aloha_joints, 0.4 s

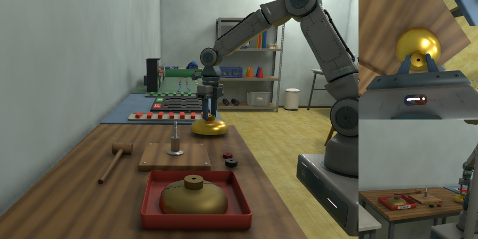R joints 57 27 25 101 -13 54 -164, 456 -313 75, 1 -1 -100, -69 -72 0, 40. Torso joints 396. Camera 572 872 338, 0 -97 -23, -100 0 0
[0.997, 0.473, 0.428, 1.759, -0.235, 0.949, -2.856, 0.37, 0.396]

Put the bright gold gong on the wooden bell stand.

[1.030, 0.363, 0.500, 1.629, -0.181, 1.182, -3.024, 0.27, 0.396]
